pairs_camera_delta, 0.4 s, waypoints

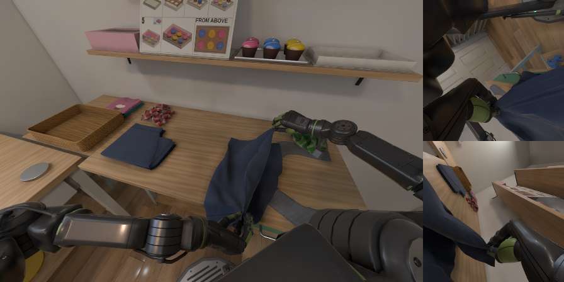R 286 -57 631, -25 11 96, -78 -61 -13, 0, tips 16 40 125, 21 53 126, 4 52 126, -13 47 122, -27 49 110. L 86 224 409, 64 -26 73, -59 -77 24, 0, tips 15 -39 125, 21 -53 126, 4 -50 125, -13 -47 122, -27 -49 109. Base. Head -26 43. Camera 1401, 0 -73 -68

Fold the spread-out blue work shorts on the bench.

R: position x=+26 y=+30 z=+18 rotation rx=+1.3 ry=-1.3 rz=+1.4 thumb thumb_x=+4 thumb_y=+36 thumb_z=-19 index index_x=-2 index_y=-21 index_z=-10 middle middle_x=+0 middle_y=-10 middle_z=-5 ring ring_x=+0 ring_y=+1 ring_z=+0 little little_x=+0 little_y=+0 little_z=+0 | L: position x=+16 y=+18 z=+9 rotation rx=+6.0 ry=-0.8 rz=+6.8 thumb thumb_x=+5 thumb_y=-37 thumb_z=-19 index index_x=-2 index_y=+23 index_z=-10 middle middle_x=+0 middle_y=+9 middle_z=-5 little little_x=+0 little_y=-1 little_z=+0 | base forward=+0 left=+0 turn_left=+0.0 | head pan=+0.1 tilt=+0.0
